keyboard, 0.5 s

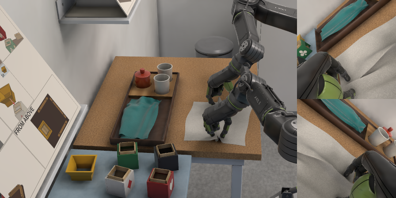R 192 923 1470, 0 100 -3, -98 1 18, 31, tips 14 8 124, 16 66 124, 6 44 66, -9 41 58, -21 40 53. L 160 923 1289, 1 100 4, 98 -1 -19, 10, tips 15 -26 124, 16 -57 123, 6 -45 62, -10 -43 56, -22 -42 51. Base. Camera 937, -3 52 85, 100 6 0

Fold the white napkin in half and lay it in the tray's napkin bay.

R> x22 thumb 1 6 -1 index 0 -5 0 middle 0 1 -2 ring -1 1 0 little 0 1 -1 L> x10 thumb 1 -5 0 index 1 2 -1
